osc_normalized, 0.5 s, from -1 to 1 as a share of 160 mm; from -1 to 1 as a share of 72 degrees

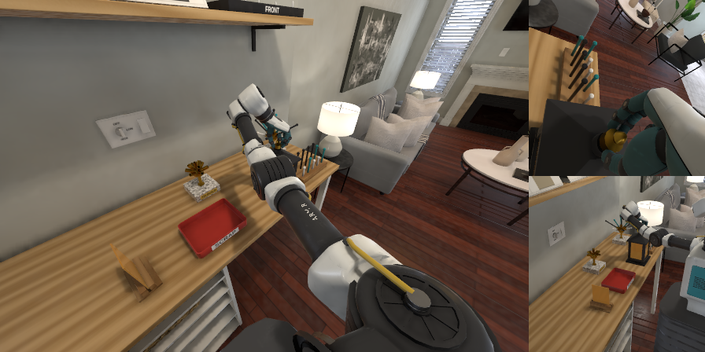R 564 -507 261, 0 0 -100, -35 -94 0, 23, tips 15 29 124, 24 67 125, 6 66 125, -9 40 63, -21 39 56. Base. Head -37 38. Camera 66 -57 625, 62 -47 -62, -61 -80 0

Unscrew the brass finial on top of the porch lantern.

[0.001, -0.006, -0.001, 0.002, 0.001, 0.530, 0.84, 0.000, 0.008, -0.001, 0.000, -0.007, -0.003, 0.000, -0.009, -0.001, -0.004, 0.002, -0.025, -0.002, -0.002, -0.013, 0.000, 0.000, 0.000, 0.000, 0.000]
